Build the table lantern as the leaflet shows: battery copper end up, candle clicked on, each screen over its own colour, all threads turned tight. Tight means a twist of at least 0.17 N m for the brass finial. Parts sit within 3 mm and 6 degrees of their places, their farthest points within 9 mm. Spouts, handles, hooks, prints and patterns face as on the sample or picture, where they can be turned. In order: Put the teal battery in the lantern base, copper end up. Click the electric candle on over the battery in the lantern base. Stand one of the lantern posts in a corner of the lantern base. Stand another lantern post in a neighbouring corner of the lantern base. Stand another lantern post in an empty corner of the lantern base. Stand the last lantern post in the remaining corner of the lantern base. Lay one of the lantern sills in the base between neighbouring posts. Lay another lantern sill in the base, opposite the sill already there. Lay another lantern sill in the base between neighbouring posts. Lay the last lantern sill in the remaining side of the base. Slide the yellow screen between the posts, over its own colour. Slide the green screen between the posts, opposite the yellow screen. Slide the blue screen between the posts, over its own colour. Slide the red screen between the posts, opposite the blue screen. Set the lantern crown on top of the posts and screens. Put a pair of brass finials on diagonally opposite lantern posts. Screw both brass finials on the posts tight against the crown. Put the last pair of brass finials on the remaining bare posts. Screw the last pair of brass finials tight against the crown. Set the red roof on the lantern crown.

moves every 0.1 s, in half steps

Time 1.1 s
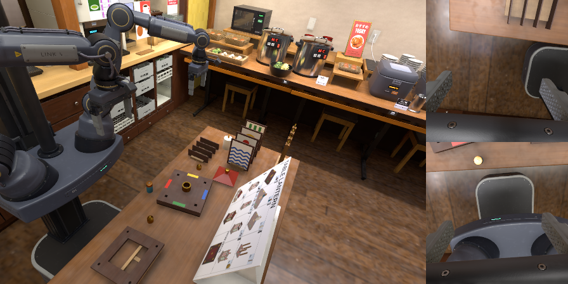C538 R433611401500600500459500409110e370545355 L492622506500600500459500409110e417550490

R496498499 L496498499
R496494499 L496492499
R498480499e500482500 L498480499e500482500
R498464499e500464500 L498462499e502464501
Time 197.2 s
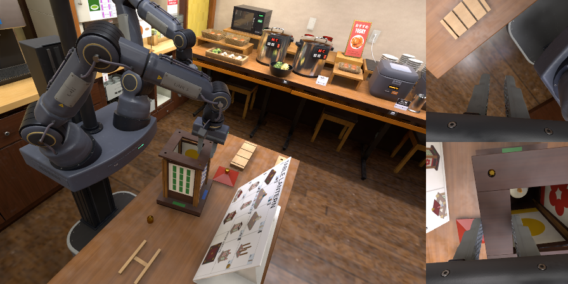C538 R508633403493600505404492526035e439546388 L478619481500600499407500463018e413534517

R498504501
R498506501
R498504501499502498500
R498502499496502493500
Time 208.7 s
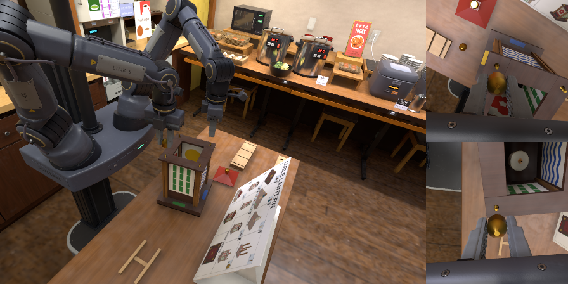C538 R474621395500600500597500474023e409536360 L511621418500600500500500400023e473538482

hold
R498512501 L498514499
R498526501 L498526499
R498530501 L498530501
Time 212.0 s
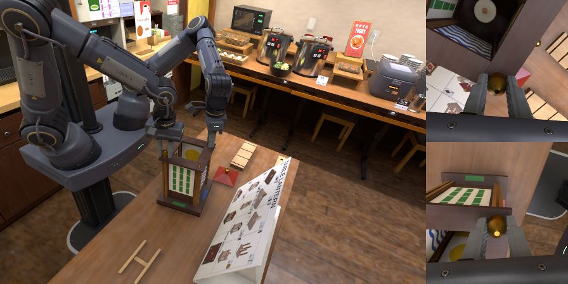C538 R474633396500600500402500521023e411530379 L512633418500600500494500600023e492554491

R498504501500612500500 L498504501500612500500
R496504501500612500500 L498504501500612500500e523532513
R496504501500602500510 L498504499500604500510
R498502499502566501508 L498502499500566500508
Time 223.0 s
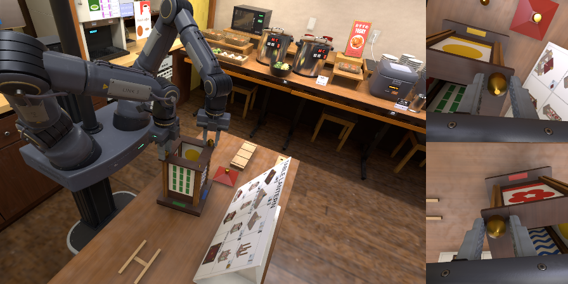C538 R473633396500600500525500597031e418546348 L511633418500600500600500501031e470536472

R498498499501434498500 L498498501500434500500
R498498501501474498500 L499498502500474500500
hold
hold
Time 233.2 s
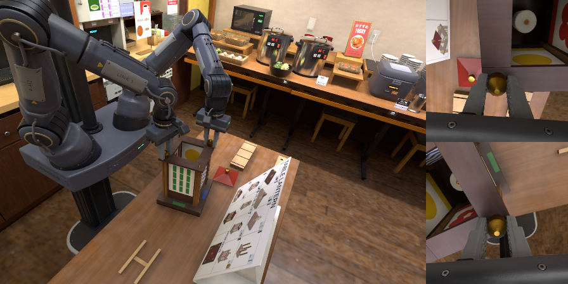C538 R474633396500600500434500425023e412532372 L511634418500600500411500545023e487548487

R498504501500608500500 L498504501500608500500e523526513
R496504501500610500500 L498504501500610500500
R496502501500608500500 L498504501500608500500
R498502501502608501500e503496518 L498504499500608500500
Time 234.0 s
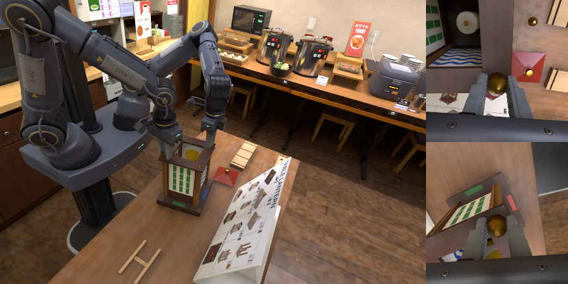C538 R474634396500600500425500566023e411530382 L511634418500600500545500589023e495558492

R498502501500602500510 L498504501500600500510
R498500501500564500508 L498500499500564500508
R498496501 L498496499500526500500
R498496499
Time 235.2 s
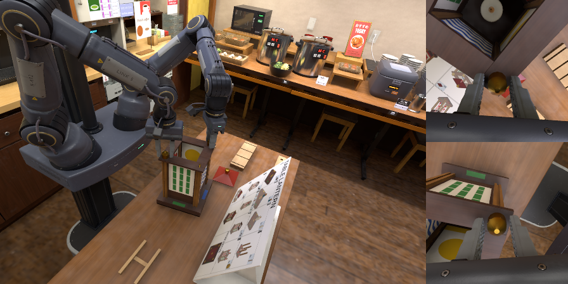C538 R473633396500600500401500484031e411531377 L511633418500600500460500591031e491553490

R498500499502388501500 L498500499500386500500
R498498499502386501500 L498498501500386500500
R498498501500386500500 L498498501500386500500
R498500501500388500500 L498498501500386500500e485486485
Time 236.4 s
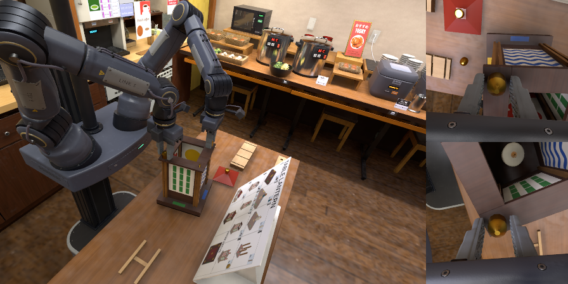C538 R473633396500600500589501454031e414537362 L512633418500600500479500402031e479542481

R498500501500386500500e509518469 L498498501500386500500
R498500501501388498500 L498498499500388500500
R498498499501388498500 L498498499500388500500
R498498499500388500500 L498498499500388500500
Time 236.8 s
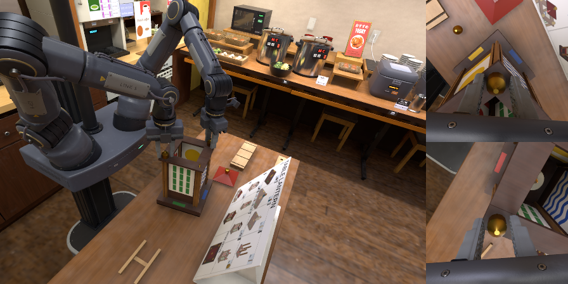C538 R474633396500600501594500535031e415540356 L512633418500600500558500419031e475539478

R498500501500386500500 L498498501500386500500
R498500501501386498500 L498500501500386500500e488492484
R498500501501388498500 L498500501500388500500
R498500501498388499500 L498500501502388501500
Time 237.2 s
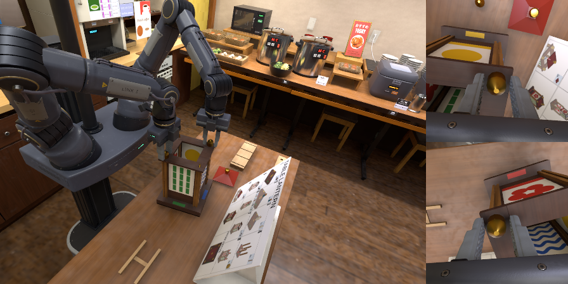C538 R473633396500600500537500593031e417544350 L511633418500600500599500489031e472537474

R498498499498396499486 L498498501502396501486
R498498499500430500500 L498498499500430500500
hold
R499500502500496500500 L498498501501496498500
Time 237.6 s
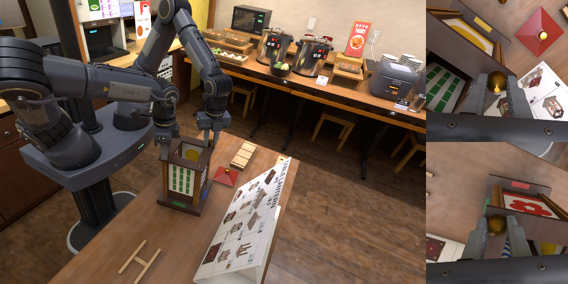C538 R473633396500600500497500600023e418547347 L511633417500600500596500530023e469536471

hold
R498500501
R498500501500500500493 L499498502500500500493
R498500501500500500504 L499498502500500500504
hold
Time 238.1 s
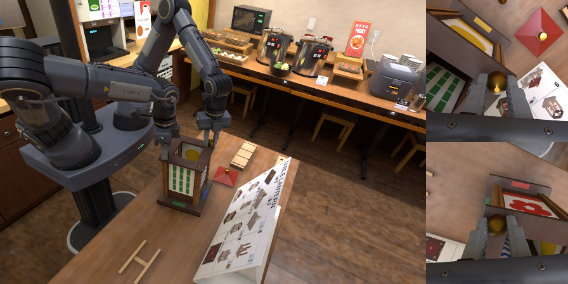C538 R474633396500600500496500600022e419547347 L511633418500600500595500530023e469536471

hold
R498502501 L498502501
R498504501500508500500 L498506501500508500500
R498504501500544500500 L498506501500544500500
R498504501502582501500 L499506502500582500500
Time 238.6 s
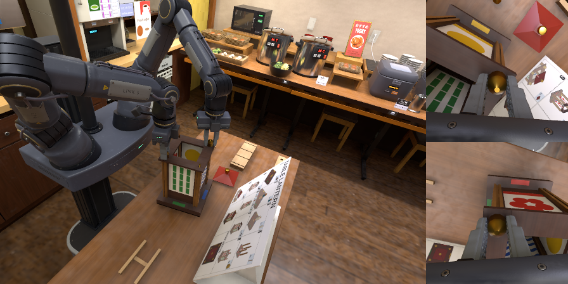C538 R473633396500600500517500599022e418546348 L511633417500600500600500509023e470536472

R498504501502602501500 L499506502500602500500
R498504501500606500500 L499506502500606500500e523512521
R498504501500606500500 L498506501500606500500
R498504499500608500500 L499506502500608500500
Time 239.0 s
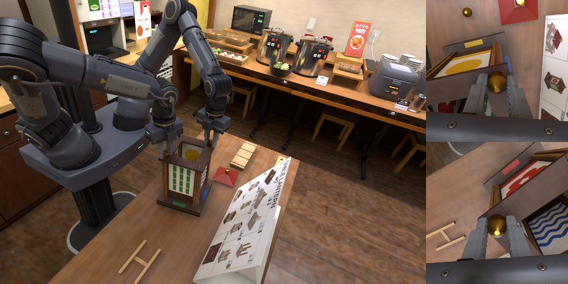C538 R473633396500600500581500559022e416542354 L511633417500600500578500437023e474538476

R498504499500606500500e499490518 L498506501500606500500
R498504499499606502500 L498506501498606499500
R498504501499606502500 L498506501500606500500
R498504501500608500500 L498506501500608500500
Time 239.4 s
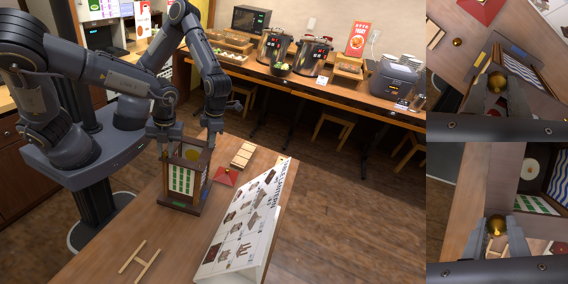C538 R474633396500600500599500487022e415539358 L511633417500600500513500401023e477540479

R498504501500608500500 L498506501500608500500
R498504499500606500500 L498506501500606500500
R498504499501608502500 L498506501500608500500e524518517
R496504499502606501500 L498506501500606500500
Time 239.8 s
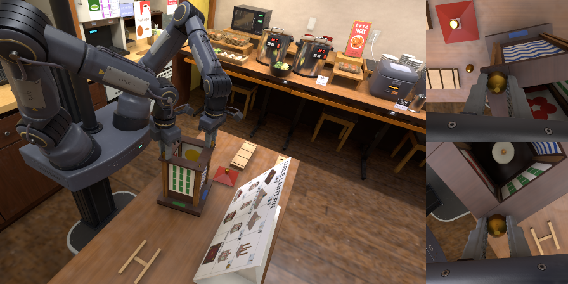C538 R474633396500600500562500421023e414536363 L511633418500600500440500420023e481543482

R496504501500608500500 L498506501500606500500
R498504501499606502500 L498506501500606500500
R498504501499606502500 L498506501502606501500
R498504501500606500500 L498506501502608501500
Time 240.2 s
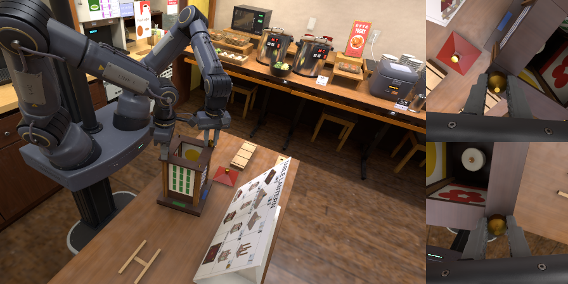C538 R474633396500600500489500401022e413534368 L512634418500600500401500484023e484546485

R498504501500606500500 L498506501500606500500e523524515
R498504501500608500500 L498506499500608500500
R498504501500606500500 L498504499500606500500
R498504501500610500500 L496504499500610500500
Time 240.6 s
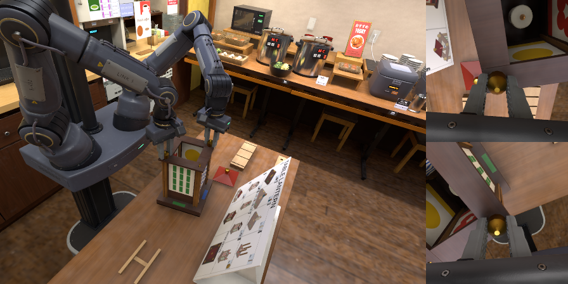C538 R474633396500600500423500436022e412532373 L512634418500600500418500557023e488550488

R498504501500608500500 L496504499500608500500
R497502503500608500500 L496504499500610500500e525526514
R498502501500608500500 L496504501500610500500
R498502501500602500490 L498504501500602500500
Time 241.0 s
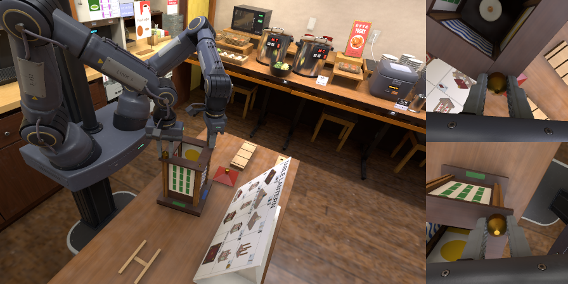C538 R474634396500600500400500507023e411531378 L512634418500600500481500598024e492554491

R498500501500566500500 L498504501500566500500
R498500499500526500500 L498502501500528500500
R496500499500506500500
R496500499500502500504 L496502501
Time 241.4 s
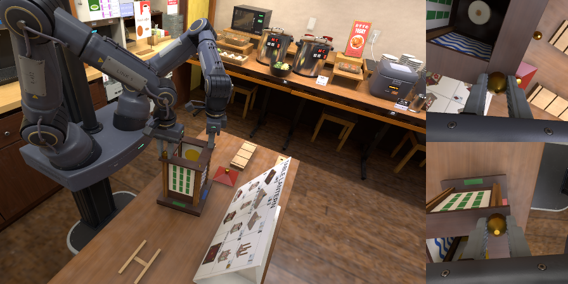C538 R474634396500600500403500526022e411530380 L512634418500600500500500600023e494556491

hold
hold
R496500499500502500513 L496502501500502500513
R496498499 L496500501
hold
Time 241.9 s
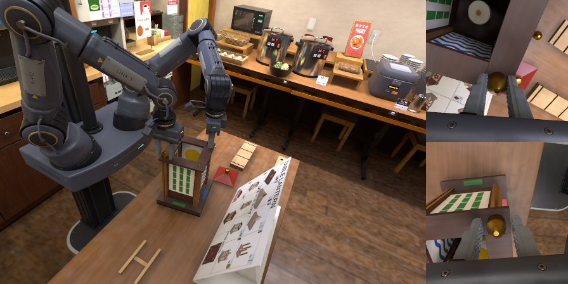C538 R473634396500600500404500527035e411530380 L512634418500600500501500600023e493556491

hold
hold
R499494502 L498494499
R498480501 L498480501
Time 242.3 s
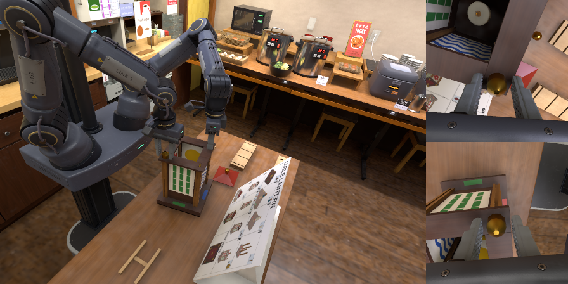C538 R473633396500600500404500527035e411530380 L511634418500600500501500600036e493556492

R498464499 L498464501
R499460498500498500500 L498458499500498500500
R498466491500494500507 L499460502500494500506
R498488470500488500500 L502466513500486500500
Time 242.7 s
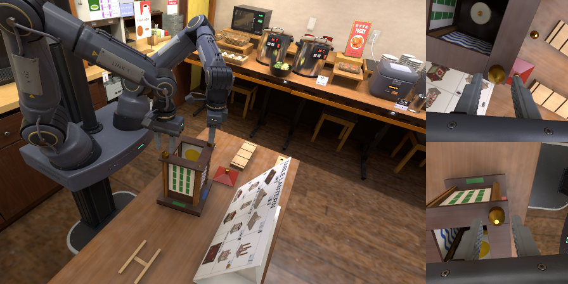C538 R473626395500600500403500525035e407529379 L512626418500600500499500600036e491553492

R500508448500480500500 L506472529500476500500
R500526429500472500500 L512486545500468500500
R499536418500466500500 L515500556500464500500
R500540413501462498500 L514514560502462501500e481492536
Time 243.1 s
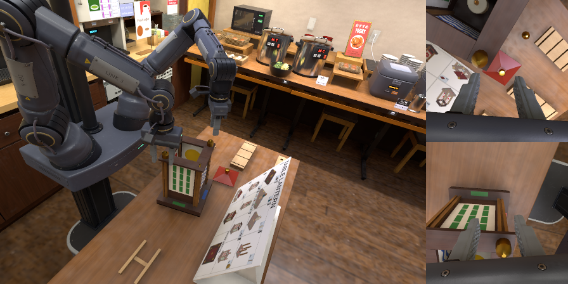C538 R474630381500600500400500506042e407531373 L514623426500600499478501598042e486549498

R501544409499460498500 L510526559502462501500
R501546411498462499500 L503540549500464500500
R499546410500462500500 L496550543500462500500
R500544413500462500500 L490556535500462500500
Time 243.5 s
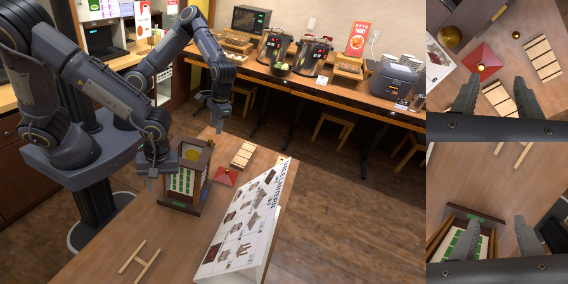C538 R474640362500600501403500478042e412534366 L516631437500600500452500588042e483548504

R500546413498462499500 L486558527500462500500
R501548411498460499500 L484562527500462500500
R501548411500460500500 L483562522500462500500
R500548413500460500500 L482560520500462500500
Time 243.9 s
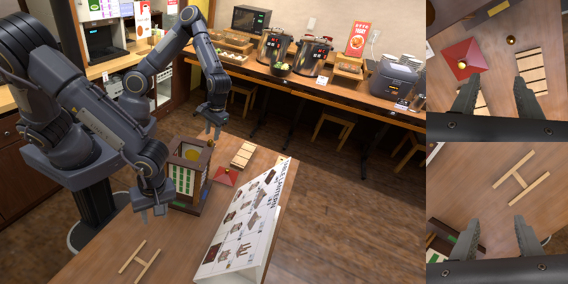C538 R475651343499600501413500451042e417541356 L513644443500600500429500570042e483548505

R500546415499462498500 L480560517500464500500
R500546413499462498500 L480562517500462500500
R500548413500462500500 L480562517500462500500e521518493
R500550413500460500500 L479562515500462500500e523520492
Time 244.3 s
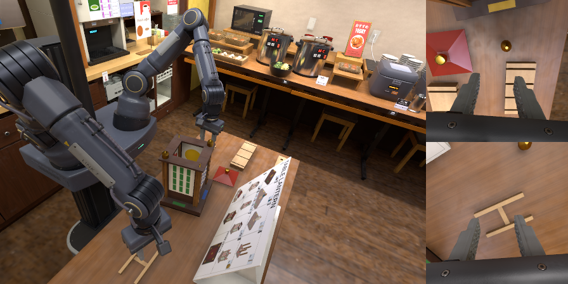C538 R475661325500600501430500429042e420550345 L509658446500600500412500548042e486551504

R502548415498460499500 L479562515500462500500
R501546417498464499500 L480558513501464498500
R500540427500468500500 L482552511501468498500
R498532441500474500500 L485542510500474500500
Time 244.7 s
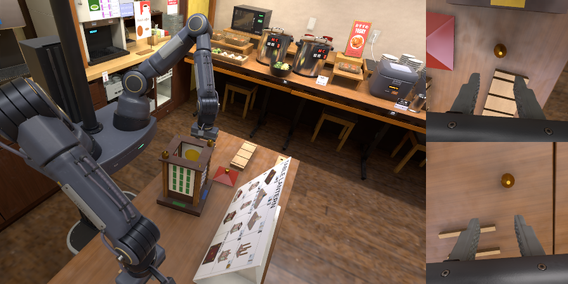C538 R475671307499600501451500413042e422561335 L505670449500600500403500524042e490554500

R498520462499482498500e498534472 L490526505500484500500
R499510481499490498500 L493512504500492500500
hold
hold
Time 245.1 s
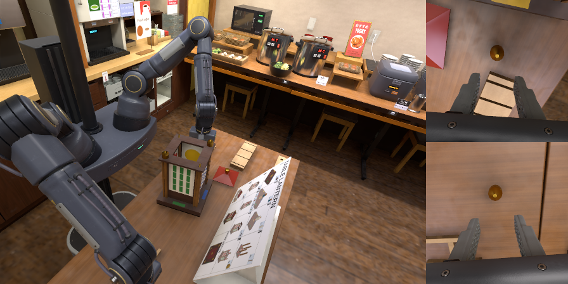C538 R475674301500600500459500409042e422566331 L504674450500600500401500516042e492555499

hold
L499500502
R500500500 L500502500
R507512498 L498514493
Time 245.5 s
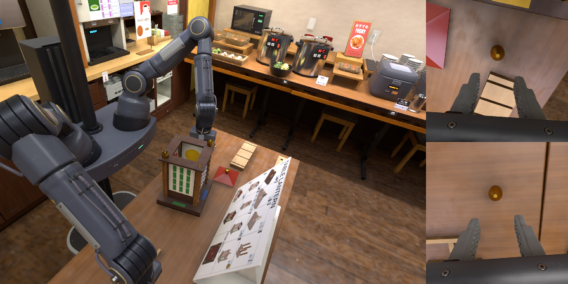C538 R475674301500600500459500409042e422566331 L504675449500600500401500516042e492556499

R514526496 L498526487
R519536493 L497536482
R517540492 L497538482
R512538495 L496538486
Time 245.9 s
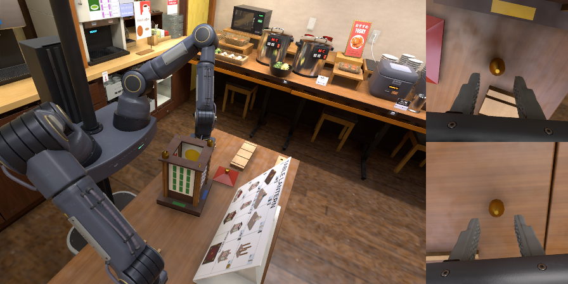C538 R479683300500600500459500409042e426572329 L504683446500600500401500516042e497560493

R507534498 L496534493
R502532501 L497534497
R499532502 L498534499
R499530502 L499532502
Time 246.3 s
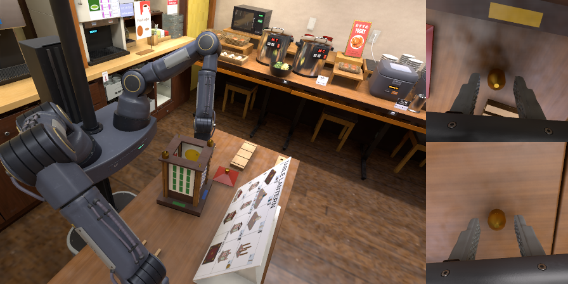C538 R480690300500600500459500409042e429578328 L504690445500600500401500516042e501565489

R498526499500500500477 L499526502500500500477e516524494
R498516499 L498514501
L498504501
hold
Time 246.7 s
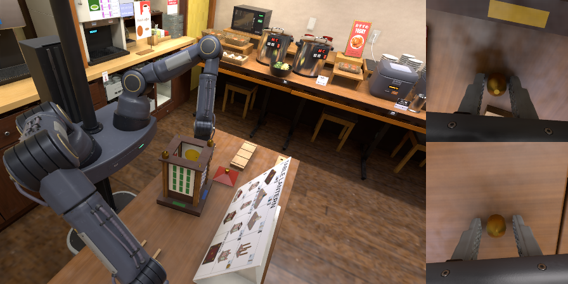C538 R480693299500600500459500409031e430581328 L504693445500600500401500516024e503568488

hold
hold
hold
L499500502500500500495
R499498502500500500495
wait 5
R499498502
hold
hold
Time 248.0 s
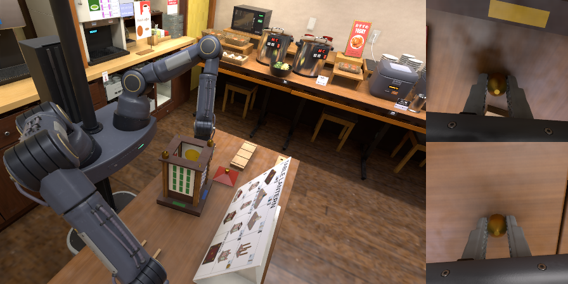C538 R480693299500600501459501409022e430581328 L504693445500600500401500516023e503568488

R499486504500498500500 L498490501500496500500
R500474508500492500500 L497478503500492500500
R505460524498484499500 L494464507500486500500
R509450540498474499500 L492454514500478500500
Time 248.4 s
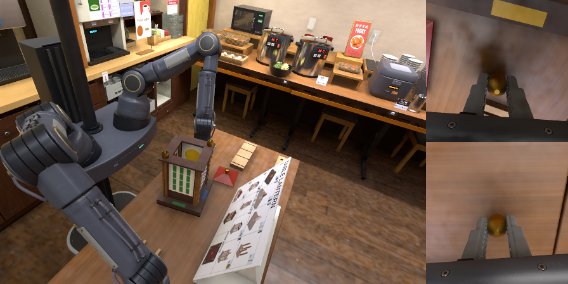C538 R481689301500600500464500407022e429577329 L503689446500600500401500511023e501565489

R513444556500468500500 L488446526500468500500
R515440565502464501500 L484442533500462500500
R514440567500462500500 L481442536500462500500
R515442569500460500500 L480444540500462500500
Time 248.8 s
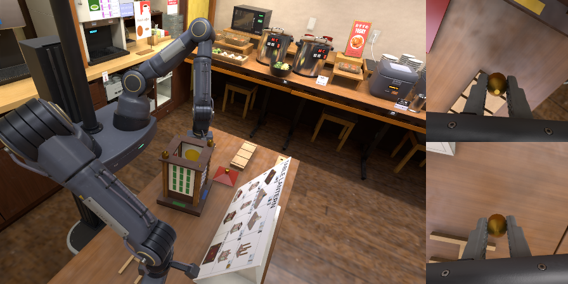C538 R484676314500600500490500401022e428567334 L501677452500600500401500485023e492554496

R515444569500462500500 L480446540500462500500
R517444570500462500500 L479444536500462500500
R515446569500462500500 L477440522500462500500
R515446569500462500500 L476438510500462500500
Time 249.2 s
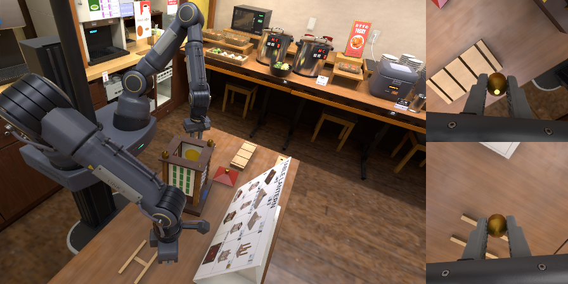C538 R488665329500600500518500402022e426558340 L496665459500600500409500458023e478544503

R516446567502464501500 L477438493500462500500
R516446567502464501500 L478438481500462500500
R515446569500462500500 L479440473499462502500
R517446571500462500500 L478442467499462502500
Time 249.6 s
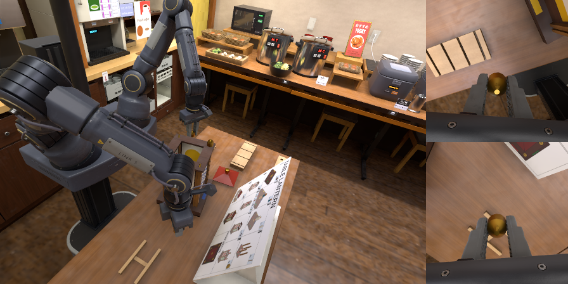C538 R492653343500600500545500411022e425553345 L492652456500600500425500434023e466537504

R515448569500462500500 L480444463500464500500
R515448569500462500500 L481446459500462500500
R515448569500462500500e504492516 L481450457500462500500
R517446571500462500500 L484450454500462500500
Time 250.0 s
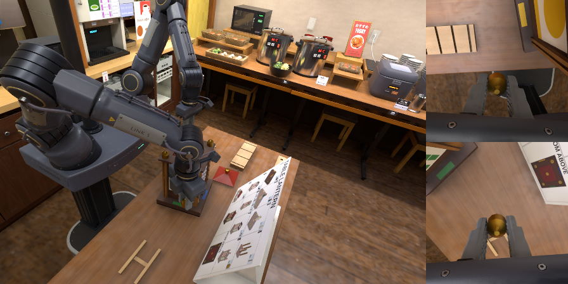C538 R496643358500600500568500427022e426550350 L488641447500600500446500416023e460534502

R517446571500462500500 L482450453500462500500
R517446571500462500500 L483450451500462500500
R517448570500462500500 L483452451500462500500
R517448570500462500500 L485454450500462500500
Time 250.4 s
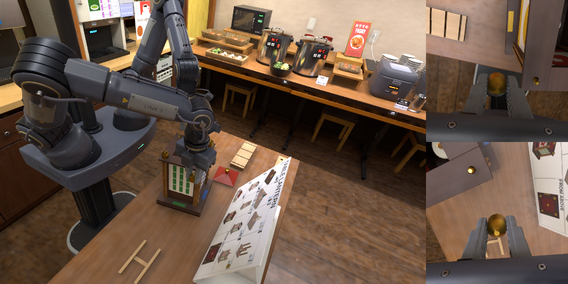C538 R500632373500600500586500448022e428548355 L485630437500600500472500404023e459533500

R514450567500464500500 L485456452500462500500
R511456562500468500500 L486460454500466500500
R509466546500474500500 L489470466498474499500
R507474533502482499500 L490480476498482499500
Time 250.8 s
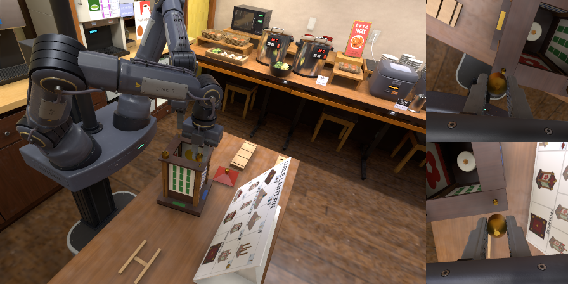C538 R503623385500600499595500470022e431547359 L482622428500600500496500400023e461532496

R503484520502490499500 L493488488
L497494495500498500500
hold
hold
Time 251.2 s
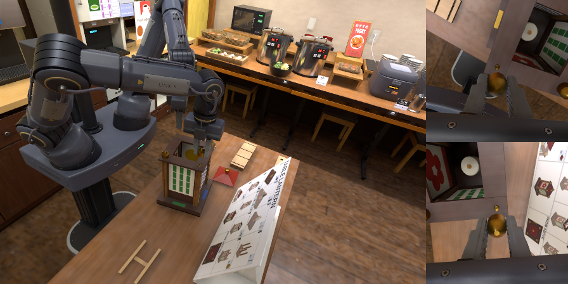C538 R504621388500600501597500474022e431547360 L482621426500600500500500400023e461532495

hold
hold
R496500499
hold
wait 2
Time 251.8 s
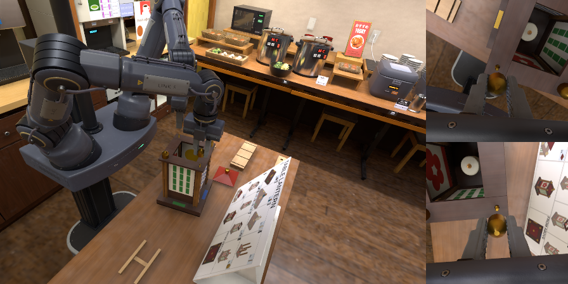C538 R503621387500600501597500474022e431547360 L482621426500600500500500400023e461532495

R498512499 L498512501e513506498
R498526499 L496526501
R498530501 L496530501
R498524501 L496526499
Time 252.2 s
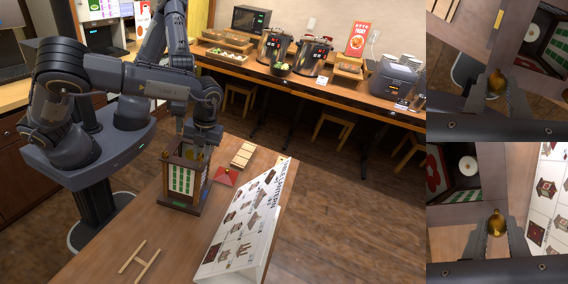C538 R503626387500600501597500474022e432548360 L481626426500600500500500400023e463533494

R498520501 L496522501
R498518501 L498518499
R498518501 L498518501
R498518501 L498518501
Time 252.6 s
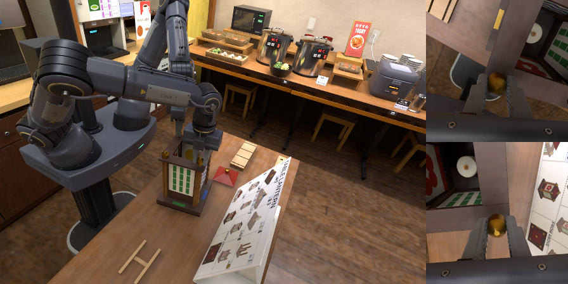C538 R503630388500600501597500474022e433549359 L481631426500600500500500400023e465534493

R498516499 L498516501
R498514499 L498514499
L498508499
R498502501
hold
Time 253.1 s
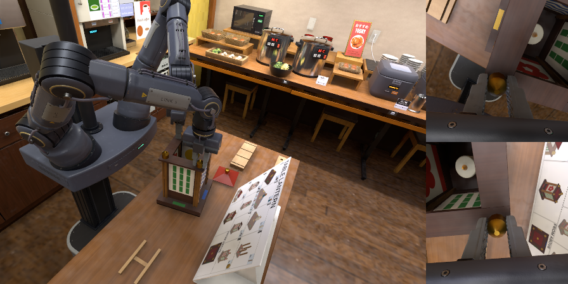C538 R503633387500600500597500474022e434550359 L481633426500600500500500400023e467534492

hold
R499502502 L498504501
R500504500500508500500 L498506501500506500500
R498504499500542500500 L498506501500542500500
R498504499500580500500 L499506502500582500500
